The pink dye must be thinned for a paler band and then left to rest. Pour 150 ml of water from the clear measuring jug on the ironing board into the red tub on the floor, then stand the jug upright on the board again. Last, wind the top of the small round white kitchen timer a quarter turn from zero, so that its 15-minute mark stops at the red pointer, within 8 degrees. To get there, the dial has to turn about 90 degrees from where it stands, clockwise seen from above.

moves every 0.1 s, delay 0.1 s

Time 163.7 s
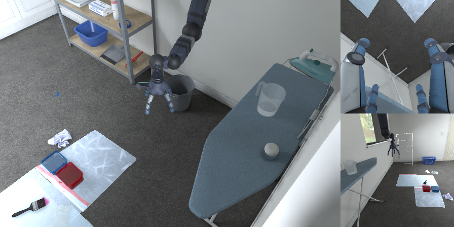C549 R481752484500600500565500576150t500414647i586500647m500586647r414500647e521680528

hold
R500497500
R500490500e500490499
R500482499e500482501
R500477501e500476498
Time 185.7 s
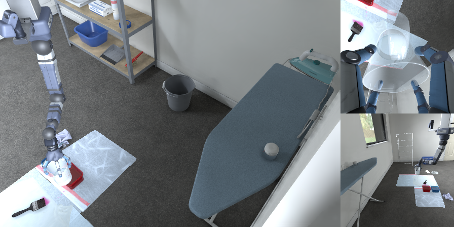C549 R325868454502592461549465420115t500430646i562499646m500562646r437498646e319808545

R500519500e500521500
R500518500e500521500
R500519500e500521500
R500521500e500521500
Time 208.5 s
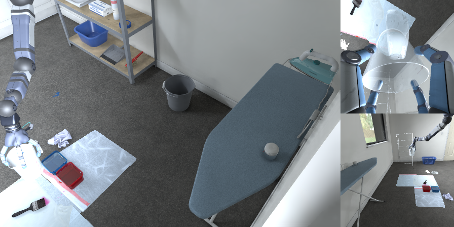C549 R328765411503592461549465420115t500430646i562498646m500561646r437498646e322708502

R500479500e500481500
R500479500e500480500
R500479500e500480500
R500480500e500480500
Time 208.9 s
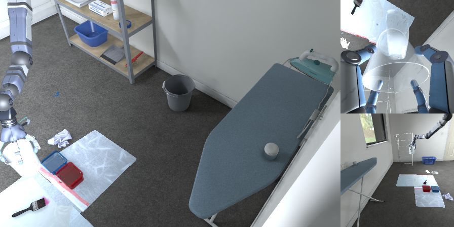C549 R328756411503592461549465420115t500430646i562498646m500561646r437498646e322699502

R500480500e501480500
R500479500e501480500
R500478499e500480500
R500480500e500480500
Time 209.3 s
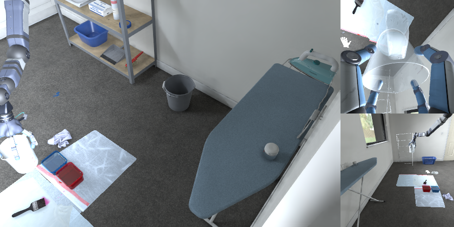C549 R328747411503592461549465420115t500430646i562498646m500561646r437498646e322690502

R500482500e500479500
R500484500e500479500
R500487499e500483500
R500491499e500490500
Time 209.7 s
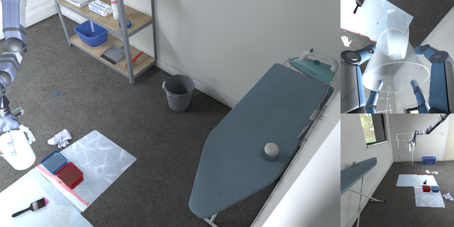C549 R328740411503592461549465420115t500430646i562498646m500561646r437498646e322681502

hold
hold
Rt501546494i445487482m494458491
R500498500
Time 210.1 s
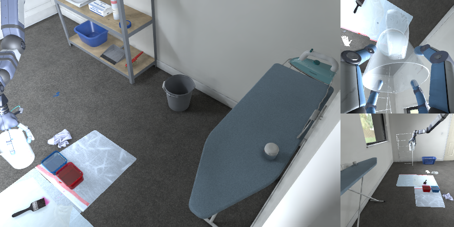C549 R328738411503592461549465420115t500430646i562498646m500561646r437498646e322679502

hold
hold
B502503503
B506507508
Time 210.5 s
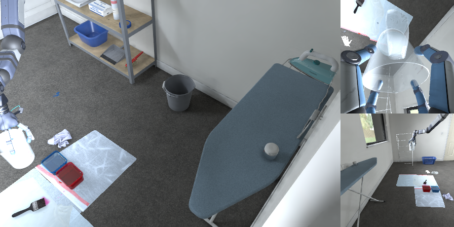C549 R328738411503592461549465420115t500430646i562498646m500561646r437497646e322679502

B511512514
B515517520
B519521526
B523526531
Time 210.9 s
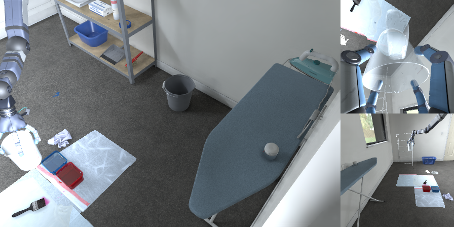C549 R340738408504592461552465422115t500430646i562498646m500561646r437497646e330679499

B527530536
B530535540
B533538545
B536542549
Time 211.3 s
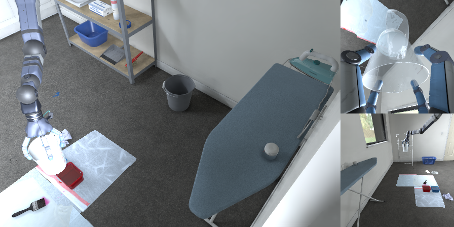C549 R372738402508592462560465428115t500430646i562498646m500561646r437497646e352679492

B538545553
B540548556
B542550558
B544553560
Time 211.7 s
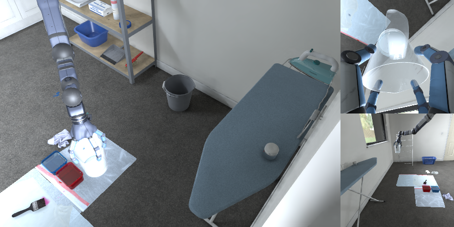C549 R420738400514592463571465439115t500430646i562498646m500561646r437497646e386679485

B544554563
B545555564
B546556564
B546556564
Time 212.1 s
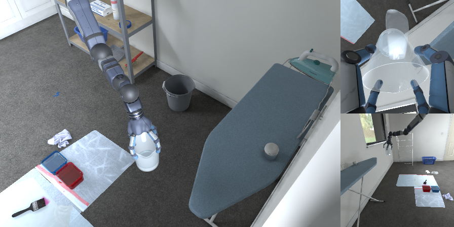C549 R477738408521592467581465453115t500430646i562498646m500561646r437497646e428679485

B545555564
B545554563
B544553561
B543551559
